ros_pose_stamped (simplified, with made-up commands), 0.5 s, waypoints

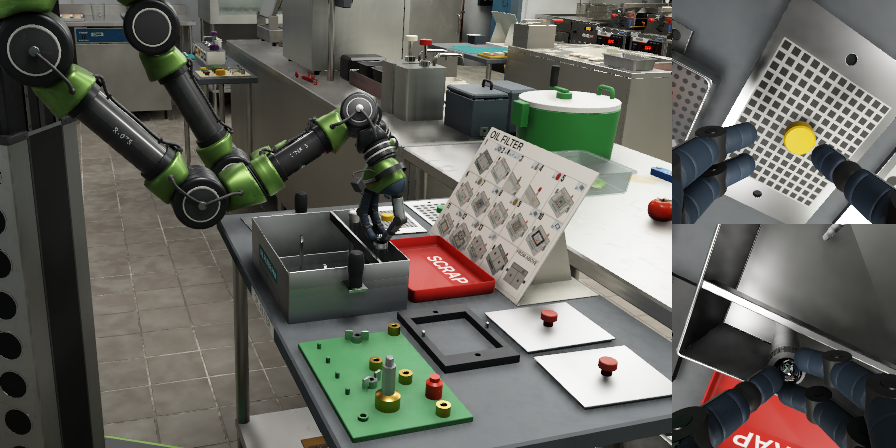R 634 34 133, 0 -1 -100, -87 49 0, 1, tips 0 -9 145, 12 15 147, -12 3 145. L 561 484 72, 0 0 -100, 59 81 0, 36, tips 0 27 145, 12 -26 147, -12 -26 147. Base. Camera 831 -1369 650, -19 92 -33, 98 21 2
right_pose: {position: {x: 0.6339, y: 0.0340, z: 0.1326}, orientation: {x: 0.505, y: -0.863, z: 0.002, w: 0.004}}
right_gripper: {position: 0.0013}
right_thumb: {thumb_x: 0.0000, thumb_y: -0.0095, thumb_z: 0.1450}
right_index: {index_x: 0.0115, index_y: 0.0153, index_z: 0.1474}
right_middle: {middle_x: -0.0115, middle_y: 0.0025, middle_z: 0.1451}
left_pose: {position: {x: 0.5613, y: 0.4836, z: 0.0722}, orientation: {x: 0.309, y: 0.951, z: -0.001, w: 0.000}}
left_gripper: {position: 0.0364}
left_thumb: {thumb_x: 0.0000, thumb_y: 0.0271, thumb_z: 0.1454}
left_index: {index_x: 0.0115, index_y: -0.0264, index_z: 0.1465}
left_middle: {middle_x: -0.0115, middle_y: -0.0264, middle_z: 0.1465}
base: {forward: 0.0000, left: 0.0000, turn_left: 0.000}

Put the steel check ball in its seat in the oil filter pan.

right_pose: {position: {x: 0.6360, y: 0.0354, z: 0.1305}, orientation: {x: 0.505, y: -0.863, z: 0.002, w: 0.004}}
right_gripper: {position: 0.0001}
right_thumb: {thumb_x: 0.0000, thumb_y: -0.0030, thumb_z: 0.1426}
right_index: {index_x: 0.0115, index_y: 0.0028, index_z: 0.1424}
right_middle: {middle_x: -0.0115, middle_y: 0.0023, middle_z: 0.1453}
left_pose: {position: {x: 0.5617, y: 0.4841, z: 0.0720}, orientation: {x: 0.309, y: 0.951, z: 0.000, w: 0.000}}
left_gripper: {position: 0.0368}
left_thumb: {thumb_x: 0.0000, thumb_y: 0.0274, thumb_z: 0.1454}
left_index: {index_x: 0.0115, index_y: -0.0268, index_z: 0.1469}
left_middle: {middle_x: -0.0115, middle_y: -0.0268, middle_z: 0.1469}
base: {forward: 0.0000, left: 0.0001, turn_left: 0.000}
